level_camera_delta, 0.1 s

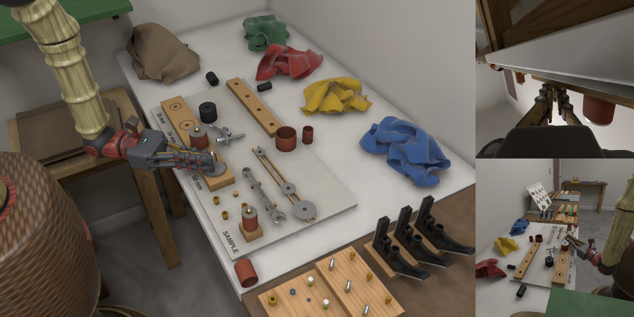R -116 646 675, 95 -1 -32, 32 0 95, 6. Base. Camera 705, -5 69 72, 100 7 0

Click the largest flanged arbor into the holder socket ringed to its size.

R499499499500500500517
